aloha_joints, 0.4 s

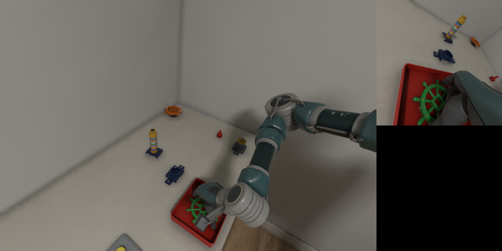R joints 47 61 -81 122 -155 96 -57, 419 -270 18, 1 0 -100, 53 -85 0, 68, tips 15 -9 124, 15 105 124, 6 44 73, -10 41 64, -22 40 56. Torso joints 703. Base. Camera 490 15 567, 1 -80 -60, -100 -6 7
[0.815, 1.071, -1.421, 2.126, -2.709, 1.678, -0.987, 0.71, 0.015, -0.009, 0.124, 0.015, 0.105, 0.124, 0.006, 0.044, 0.073, -0.010, 0.041, 0.064, -0.022, 0.040, 0.056, 0.703, 0.000, 0.000, 0.000]

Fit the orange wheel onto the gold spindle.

[0.818, 1.072, -1.419, 2.129, -2.704, 1.682, -0.990, 0.69, 0.015, -0.009, 0.124, 0.015, 0.103, 0.125, 0.006, 0.044, 0.073, -0.010, 0.041, 0.066, -0.022, 0.040, 0.059, 0.703, 0.000, 0.000, 0.000]
